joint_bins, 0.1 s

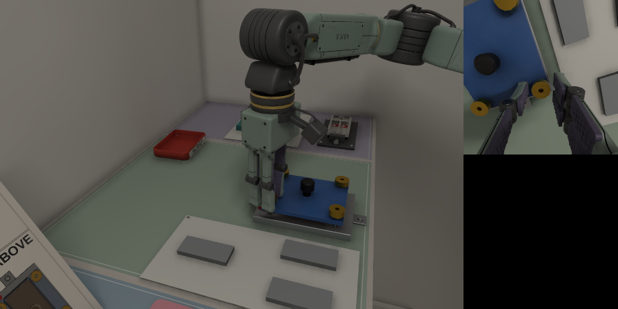R joints 45 96 -82 98 -83 97 -96, 743 42 879, 0 0 -100, 49 87 0, 33. Torso joints 619. Camera 709 532 1204, 17 -87 -46, -98 -18 -3

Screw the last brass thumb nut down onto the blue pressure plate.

128 127 129 128 127 129 82 71 128
